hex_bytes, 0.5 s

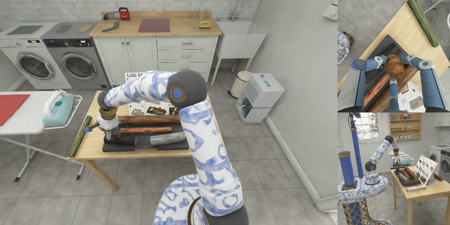R -303 607 408, -32 94 9, -25 -17 95, 37, tips 0 -26 146, 22 13 146, -24 13 146. Base. Head -2 49. Camera 769, 0 75 66, 100 0 0

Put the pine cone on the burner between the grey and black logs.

25C6676C08AE86C5FFD8A800800800800800800800800800800800800800800
